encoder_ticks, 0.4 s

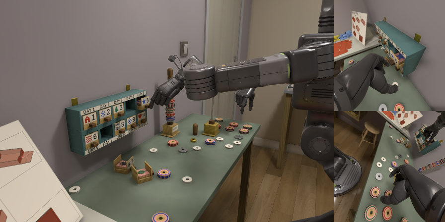R joints 67 79 -86 130 93 -45 -32, 301 -217 132, 0 0 -100, 26 97 0, 45, tips 15 6 124, 15 88 125, 6 44 74, -10 40 66, -21 39 59. L joints 80 30 -81 96 35 -109 147, 578 194 223, 49 -7 -87, -14 -99 0, 45, tips 14 -6 124, 15 -88 125, 6 -44 74, -10 -40 66, -21 -39 60. Torso joints 309. Base. Camera 13 1037 499, 50 -81 -29, -85 -52 -1
2811,2949,1075,3525,3103,1535,1681,45,15,6,124,15,88,125,6,44,74,-10,40,66,-21,39,59,2955,2392,1122,3135,2452,810,3720,45,14,-6,124,15,-88,125,6,-44,74,-10,-40,66,-21,-39,60,309,0,0,2048

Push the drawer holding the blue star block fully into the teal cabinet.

2811,2948,1074,3525,3102,1536,1681,45,15,6,124,15,88,125,6,44,74,-10,40,66,-21,39,59,2971,2364,1109,3053,2454,856,3693,45,14,-6,124,15,-88,125,6,-44,74,-10,-40,66,-21,-39,60,309,0,0,2048
